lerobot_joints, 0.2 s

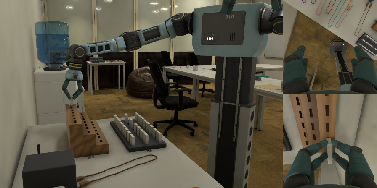R joints 51 58 -49 50 68 -73 18, 529 -575 205, 14 -9 -99, 84 -51 17, 6, tips 19 -11 130, 19 11 130, -19 11 130, -19 -12 130. L joints 138 36 -122 78 -54 98 -56, 503 232 562, 0 0 -100, 0 -100 0, 112, tips 19 66 131, 19 -66 131, -19 -66 131, -19 66 131. Torso joints 822. Base. Camera 1240 457 468, -76 -62 -20, -64 77 1
{"right_j1.pos": 51.2, "right_j2.pos": 57.8, "right_j3.pos": -48.7, "right_j4.pos": 49.8, "right_j5.pos": 67.7, "right_j6.pos": -73.4, "right_j7.pos": 17.9, "right_grip.pos": 6, "right_thumb_x.pos": 18.6, "right_thumb_y.pos": -11.5, "right_thumb_z.pos": 129.8, "right_index_x.pos": 18.6, "right_index_y.pos": 11.2, "right_index_z.pos": 129.9, "right_middle_x.pos": -18.6, "right_middle_y.pos": 11.1, "right_middle_z.pos": 130.0, "right_ring_x.pos": -18.6, "right_ring_y.pos": -11.6, "right_ring_z.pos": 130.3, "left_j1.pos": 138.0, "left_j2.pos": 36.4, "left_j3.pos": -122.0, "left_j4.pos": 78.3, "left_j5.pos": -54.1, "left_j6.pos": 98.1, "left_j7.pos": -56.4, "left_grip.pos": 100, "left_thumb_x.pos": 18.6, "left_thumb_y.pos": 66.1, "left_thumb_z.pos": 131.0, "left_index_x.pos": 18.6, "left_index_y.pos": -66.1, "left_index_z.pos": 131.0, "left_middle_x.pos": -18.6, "left_middle_y.pos": -66.1, "left_middle_z.pos": 131.0, "left_ring_x.pos": -18.6, "left_ring_y.pos": 66.1, "left_ring_z.pos": 131.0, "t1.pos": 821.6, "forward.pos": 0.0, "left.pos": 0.0, "turn_left.pos": 0.0}

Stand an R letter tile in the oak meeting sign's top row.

{"right_j1.pos": 52.0, "right_j2.pos": 56.4, "right_j3.pos": -49.0, "right_j4.pos": 47.4, "right_j5.pos": 67.3, "right_j6.pos": -73.6, "right_j7.pos": 16.8, "right_grip.pos": 0, "right_thumb_x.pos": 18.6, "right_thumb_y.pos": 1.0, "right_thumb_z.pos": 124.3, "right_index_x.pos": 18.6, "right_index_y.pos": -7.5, "right_index_z.pos": 120.5, "right_middle_x.pos": -18.6, "right_middle_y.pos": -7.9, "right_middle_z.pos": 121.1, "right_ring_x.pos": -18.6, "right_ring_y.pos": 9.1, "right_ring_z.pos": 119.7, "left_j1.pos": 138.0, "left_j2.pos": 36.5, "left_j3.pos": -122.0, "left_j4.pos": 78.4, "left_j5.pos": -54.1, "left_j6.pos": 98.1, "left_j7.pos": -56.4, "left_grip.pos": 100, "left_thumb_x.pos": 18.6, "left_thumb_y.pos": 66.1, "left_thumb_z.pos": 131.0, "left_index_x.pos": 18.6, "left_index_y.pos": -66.1, "left_index_z.pos": 131.0, "left_middle_x.pos": -18.6, "left_middle_y.pos": -66.1, "left_middle_z.pos": 131.0, "left_ring_x.pos": -18.6, "left_ring_y.pos": 66.1, "left_ring_z.pos": 131.0, "t1.pos": 821.6, "forward.pos": 0.0, "left.pos": 0.0, "turn_left.pos": 0.0}
